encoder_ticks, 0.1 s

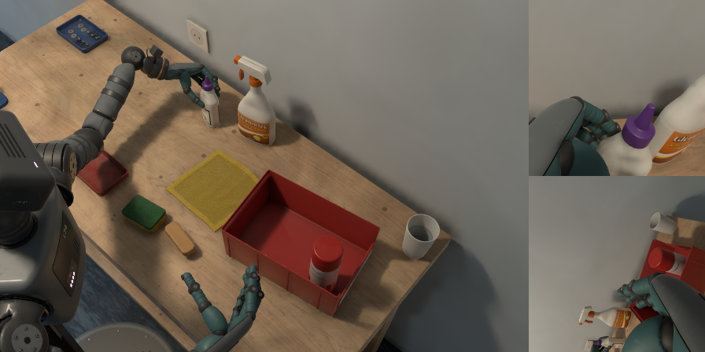R joints 41 27 11 113 -84 87 -88, 409 -101 363, -21 97 14, 88 25 -40, 96, tips 15 -12 123, 21 106 124, 4 106 125, -13 107 122, -28 104 102. L joints -3 44 63 74 74 -79 8, 363 559 90, 55 -56 -62, -72 -70 0, 38, tips 15 -16 124, 21 -67 126, 4 -71 125, -13 -71 121, -27 -66 109. Torso joints 714. Camera 463 -509 1227, 3 58 -82, 100 -5 0
2515,2355,2177,3337,1096,3043,1052,96,15,-12,123,21,106,124,4,106,125,-13,107,122,-28,104,102,2017,2547,2767,2891,2893,1144,2135,38,15,-16,124,21,-67,126,4,-71,125,-13,-71,121,-27,-66,109,714

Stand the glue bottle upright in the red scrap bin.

2515,2355,2177,3338,1096,3043,1052,96,15,-12,123,21,106,124,4,106,125,-13,107,122,-28,104,102,2017,2548,2767,2891,2894,1144,2136,23,16,-36,121,21,-54,122,4,-66,123,-13,-70,121,-27,-65,109,714
